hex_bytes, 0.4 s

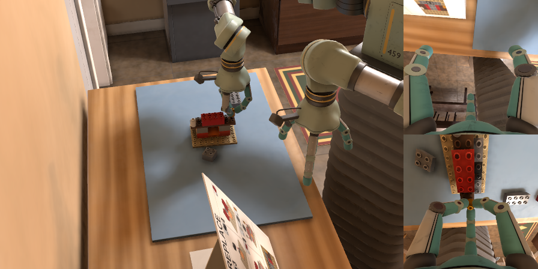R 47 975 1171, 0 100 0, 45 0 90, 9, tips 0 -13 144, 10 6 144, -11 6 144. L 206 821 835, 0 100 0, -69 0 72, 142, tips 0 82 147, 71 -41 147, -71 -41 147. Base. Camera 1066, -3 67 74, 100 4 0

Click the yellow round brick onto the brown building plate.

80380182A81981A801E0E800800800800800800800800800800800800800800800000800800800800800800800800800800800800
